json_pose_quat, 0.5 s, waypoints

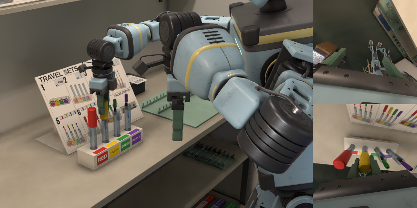R 533 -169 187, 0 0 -100, -24 -97 0, 28. L 280 324 381, 0 0 -100, 0 -100 0, 110. Base. Camera 282 1205 807, 5 -92 -40, -100 -5 1
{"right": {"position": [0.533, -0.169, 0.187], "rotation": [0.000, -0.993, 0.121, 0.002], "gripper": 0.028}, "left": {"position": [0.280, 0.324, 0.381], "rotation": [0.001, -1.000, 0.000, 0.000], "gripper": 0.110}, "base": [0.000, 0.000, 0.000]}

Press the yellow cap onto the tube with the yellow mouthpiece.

{"right": {"position": [0.532, -0.170, 0.165], "gripper": 0.001}}
